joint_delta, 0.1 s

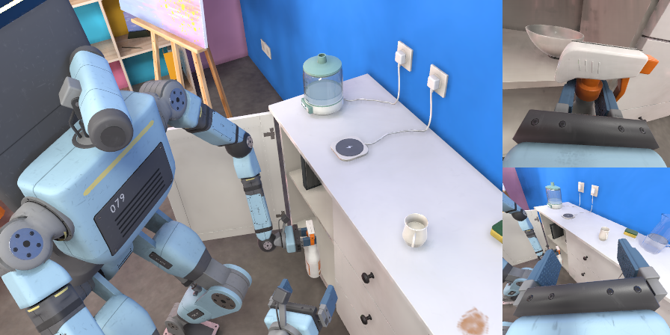R joints 38 18 -20 94 -77 71 -69, 634 -105 1048, 3 100 -7, 96 -1 28, 94. L joints 11 37 -81 60 -64 -84 -29, 400 479 468, 88 48 0, 48 -88 0, 33. Torso joints 247. Camera 875 -614 1904, -40 63 -66, 90 42 -14

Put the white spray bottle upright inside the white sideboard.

R500500500501500500501500 L499504502508500499496468 T475
